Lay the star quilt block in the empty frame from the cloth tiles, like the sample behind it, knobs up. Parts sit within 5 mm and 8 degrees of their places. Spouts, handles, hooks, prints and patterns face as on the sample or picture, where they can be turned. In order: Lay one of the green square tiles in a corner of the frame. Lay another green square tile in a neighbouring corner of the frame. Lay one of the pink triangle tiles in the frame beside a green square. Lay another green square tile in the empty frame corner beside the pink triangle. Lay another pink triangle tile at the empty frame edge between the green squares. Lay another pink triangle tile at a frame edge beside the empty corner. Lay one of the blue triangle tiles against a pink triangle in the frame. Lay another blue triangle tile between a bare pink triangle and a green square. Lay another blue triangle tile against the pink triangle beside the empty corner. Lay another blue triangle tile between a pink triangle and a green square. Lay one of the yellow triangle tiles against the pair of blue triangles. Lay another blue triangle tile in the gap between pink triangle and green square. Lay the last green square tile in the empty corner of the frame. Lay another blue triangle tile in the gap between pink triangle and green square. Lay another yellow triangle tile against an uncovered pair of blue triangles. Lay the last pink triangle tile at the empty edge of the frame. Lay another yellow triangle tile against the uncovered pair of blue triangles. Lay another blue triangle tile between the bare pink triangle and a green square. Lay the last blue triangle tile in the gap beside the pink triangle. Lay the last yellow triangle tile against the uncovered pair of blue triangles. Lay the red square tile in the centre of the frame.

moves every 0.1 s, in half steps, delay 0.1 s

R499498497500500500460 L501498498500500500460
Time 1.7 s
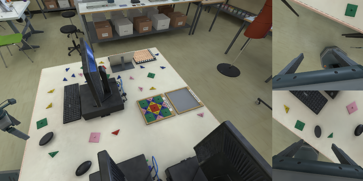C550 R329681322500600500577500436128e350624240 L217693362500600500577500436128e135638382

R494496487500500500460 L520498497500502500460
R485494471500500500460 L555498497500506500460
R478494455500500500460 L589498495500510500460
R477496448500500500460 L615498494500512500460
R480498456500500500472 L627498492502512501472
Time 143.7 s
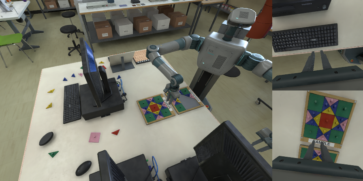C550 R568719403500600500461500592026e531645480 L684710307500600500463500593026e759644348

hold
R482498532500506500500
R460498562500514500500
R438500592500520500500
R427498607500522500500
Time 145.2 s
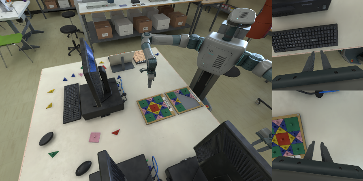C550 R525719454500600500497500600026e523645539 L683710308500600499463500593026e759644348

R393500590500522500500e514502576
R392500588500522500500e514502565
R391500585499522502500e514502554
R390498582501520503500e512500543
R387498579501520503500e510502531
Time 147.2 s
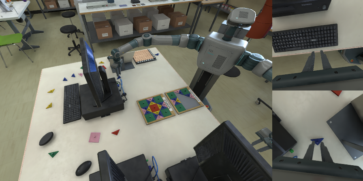C550 R450730499501600500545500589026e523651542 L683709308500600499463501593026e759643348

hold
R503498499
R503498497
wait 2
R503496499
hold
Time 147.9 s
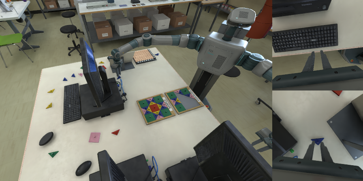C550 R451730499500600500545500589026e523651542 L683709308500600499463501593026e759644348

hold
R501512503
R500528504
R500536504
R500530504
R501518503
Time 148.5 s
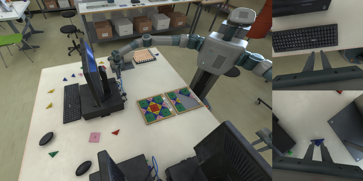C550 R450735499501600500545500589026e523653541 L683710308500600499463501593026e759644348

R502506501499500502500
hold
hold
hold
R502498501500500500481
hold
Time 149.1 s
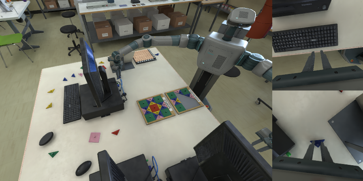C550 R450736499500600500545500589026e523653542 L683709308500600499463501593026e759644348

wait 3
R504498501500500500496
hold
hold
R501498503
hold
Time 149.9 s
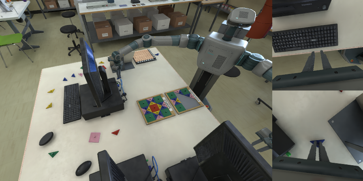C550 R450736499500600500545500589011e523653542 L683709308500600499463501593026e759644348

hold
R502498501
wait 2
R504474500
R512448496500498500500
R537424486500496500500e504460534
R567420474500492500500
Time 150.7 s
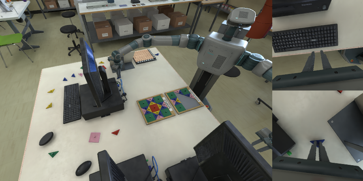C550 R451731499500600500544500590011e524650544 L683710308500600499463501593026e759643348

R595434463500488500500
R612452457500488500500
R623472452499488497500
R628484450499488497500
R630492449499488497500
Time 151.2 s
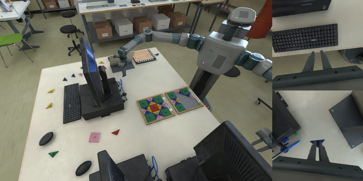C550 R471720491499600500537500593011e527645557 L683709308500600499463501593026e759643348

R630496449499488497500
R629498448499488497500
R629500448499486497500e497498497
R629500448501486498500e494496487
R630500449501486498500e493496480
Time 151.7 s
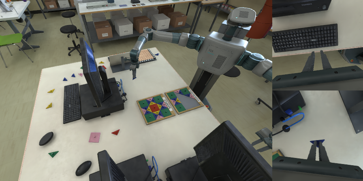C550 R498720480499600500529501596011e528645560 L683710308500600499463501593026e759643348

R630498449499488497500
R630498449499488497500
R629498448499488497500
R629500448501488498500
R629500448501488498500e482500433 Le496502499
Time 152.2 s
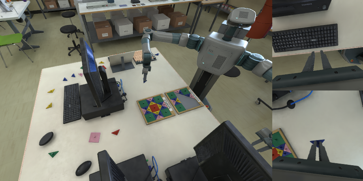C550 R525720469499600500520501598011e525645553 L683709308500600499463501593026e759644348

R628500450501488498500e481498425
R628498450499488497500e484498417
R627498452499488497500e485500409
R627498452499486497500
R625500451501486498500
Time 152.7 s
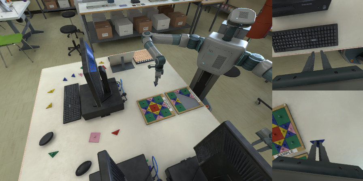C550 R552720458499600500511500599011e522645535 L683710308500600499463501593026e759644348

R626500449501486498500
R626500449500488500500
R628500450498488499500e508502364
R625504451498488499500
R620512453499488497500
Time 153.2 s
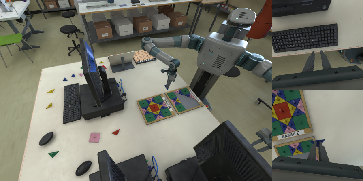C550 R578720447499600500502500600011e523646508 L683710308500600499463501593026e759644348

R610526458501488498500
R584540470499488497500
R556550481498488499500
R526548493498490499500
R511540498
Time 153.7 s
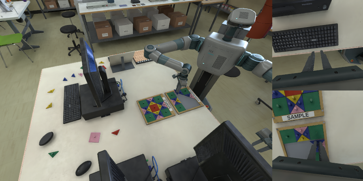C550 R597727440500600500493500600011e528653488 L684710307500600499463500593026e759644348

R502524501
hold
hold
hold
hold
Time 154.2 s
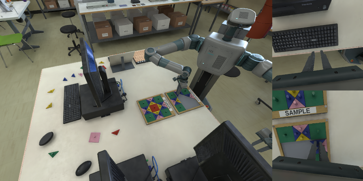C550 R598732439500600500491500600011e528655488 L684710307500600499463500593026e759644348

hold
R499500504
R498500506
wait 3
R499498502
hold
R499500502
R499508504
R498516506
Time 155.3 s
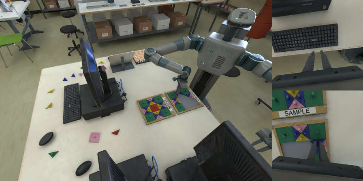C550 R597732440500600500491500600011e528656488 L684710307500600499463500593026e759644348

R497516507
R495512509
hold
hold
hold
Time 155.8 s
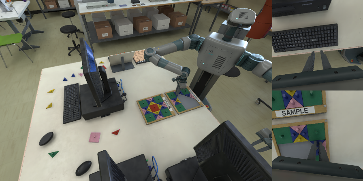C550 R596734441500600500491500600011e528657490 L684710308500600499463500593026e759644348

hold
R499500502501500498510
R499500502501500498506
hold
hold
R501484503e499482497
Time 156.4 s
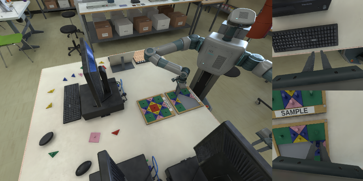C550 R596735441501600500491500600017e528658490 L684710307500600499463500593026e759644348

R500460504
R493428506500502500500
R481402510500504500500
R463388520500508500509
R443390532500508500500
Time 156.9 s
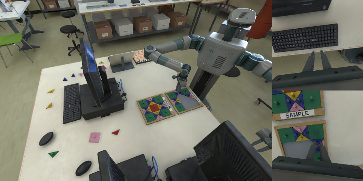C550 R595723441501600500492500600022e526647493 L684710307500600500463500593026e759644348

R422402541500508500500
R407418548500508500500e481448619
R394434554500510500500
R389446556500510500500
R386458559500510500500
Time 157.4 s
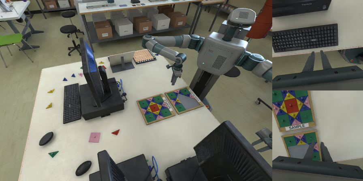C550 R577704450501600499499501600026e522637519 L684710308500600500463500593026e759644348

R383466561502508501500
R381476562502508501500e509500619
R379480561501508503500
R379486561499510502500
R379488561499510502500
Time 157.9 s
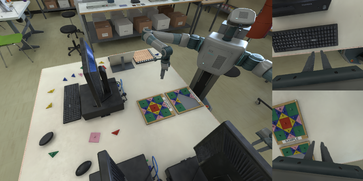C550 R552698462501600500505500600026e524637545 L683710308500600499463500593026e759644348

R386492559501510503500
R397496553501510503500
R422498541
hold
R483498511
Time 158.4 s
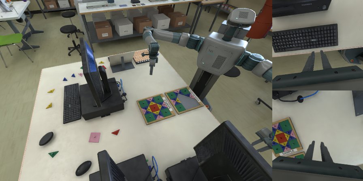C550 R530697473501600500512500599026e527640558 L683710308500600499463501593026e759644348

hold
hold
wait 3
R503500499
hold
hold
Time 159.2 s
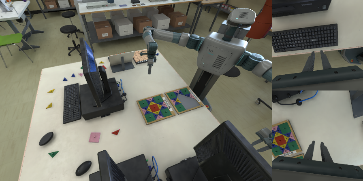C550 R529697473500600500512500599026e527640558 L683710308500600499463501593026e759644348

hold
R501498503
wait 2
B499499500
B497497501
B493494503
B490491504
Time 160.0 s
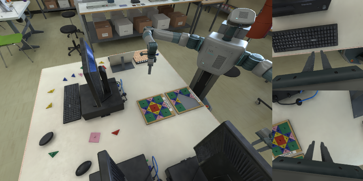C550 R529697474500600500512500599026e527640559 L684710308500600500463500593026e760644350

B486488506
B483485507
B479482508
B477479509
B474476511
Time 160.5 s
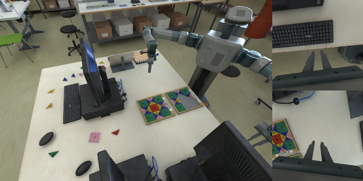C550 R529697482500600500509500600026e525640568 L688710320500600500461500592026e763644365

B470473512
B467471513
B465468514
R501498503 B462465516
B459463517
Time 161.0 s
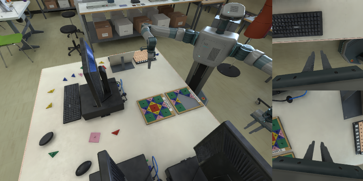C550 R529697497500600500504500600026e520640584 L696710344500600499456500590026e768644393

B457461517
B455459518
B453457519
B451456520
B450454521
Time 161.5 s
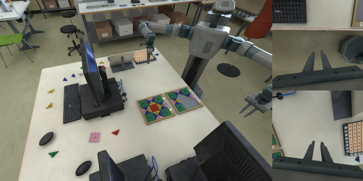C550 R528697519500600500498500600026e512640605 L704710377500600499450500587026e773644432

B448452521
B447451522
B446451522
B445450523
B444449523
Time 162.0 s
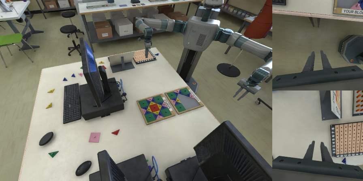C550 R524697544500600500490500599026e501640629 L711710417500600499444501583026e776644478

B444448523
B444448523
B444448523
B444448523
B444449522
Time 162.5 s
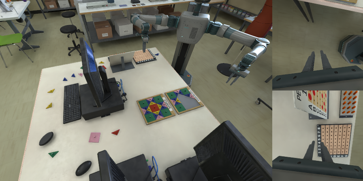C550 R517697571500600500481500598026e488640653 L715710461500600499437501577026e774644527

B445450522
B446451522
B447451522
B448452521
B450454521
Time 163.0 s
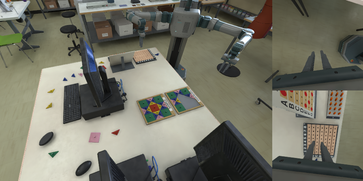C550 R509697596500600500473500596026e473640676 L715710502500600499430501572026e768644573

B451455520
B453457519
B455459518
B457461518
B459463517
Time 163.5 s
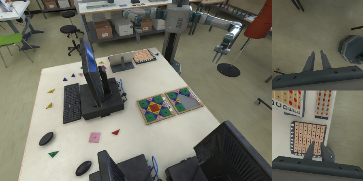C550 R500697618500600500466500594026e459640694 L712709539500600499425501567026e761644612

B462466515
B465468514
B468470513
B470473512
B473476511
